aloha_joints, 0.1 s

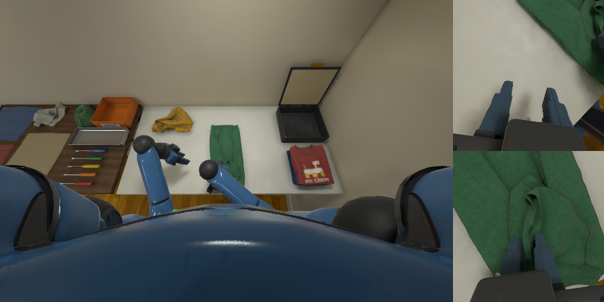R joints -53 0 108 -23 -106 54, 359 18 48, 31 -22 -93, -17 -97 17, 18. L joints 18 -5 123 29 -114 -53, 402 213 105, 15 -42 -90, -77 -62 16, 40. Torso joints 670. Base. Head 0 63. Camera 93 0 796, 46 0 -89, 0 -100 0
[0.306, -0.092, 2.148, 0.507, -1.983, -0.933, 0.42, -0.930, 0.005, 1.880, -0.403, -1.852, 0.950, 0.19, 0.670, 0.000, 0.000, 0.000, 0.003, 1.098]

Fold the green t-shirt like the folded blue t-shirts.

[0.306, -0.092, 2.148, 0.507, -1.983, -0.933, 0.42, -0.929, 0.001, 1.884, -0.404, -1.853, 0.948, 0.21, 0.670, 0.000, 0.000, 0.000, 0.003, 1.098]
